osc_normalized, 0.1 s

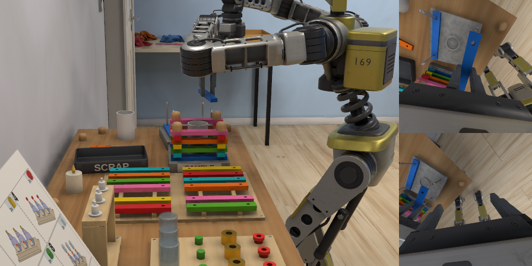R 403 -30 243, 0 0 -100, 0 -100 0, 110. L 390 153 160, -1 0 -100, -72 -70 0, 21. Base. Camera -416 1614 509, 48 -83 -28, -87 -50 1

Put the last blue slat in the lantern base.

[0.000, 0.000, 0.000, 0.000, 0.000, 0.000, -1.00, 0.024, -0.038, -0.040, 0.001, 0.000, -0.009, 1.00, 0.000, 0.000, 0.000]
